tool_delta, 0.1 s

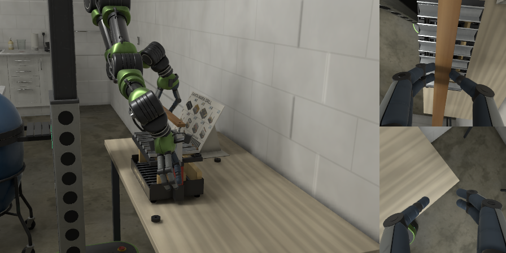R -32 482 1152, 27 94 -23, -27 -16 -95, 52, tips 0 -35 145, 12 34 147, -12 34 146. L -89 403 1716, -7 100 -2, 94 7 32, 23, tips 0 20 144, 12 -20 146, -12 -20 146. Base. Camera 728, 1 26 96, 100 -2 0

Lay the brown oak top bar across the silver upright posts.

R487500503505498515501t500500500i500500500m500500500 L500500501500500500485t500470485i500526488m500526488 B500500500
